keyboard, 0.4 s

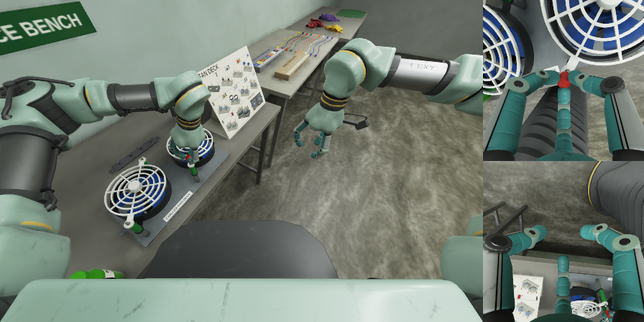R 224 379 359, 0 100 0, -81 0 -59, 50, tips 0 -33 147, 29 17 147, -29 16 147. L -180 417 347, -27 96 4, 38 7 92, 14, tips 0 16 146, 13 -7 146, -13 -7 146. Base. Head 0 52. Camera 587, 0 79 62, 100 0 0

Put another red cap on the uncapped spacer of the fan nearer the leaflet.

R> x1 L> f11 k1 j1 x14
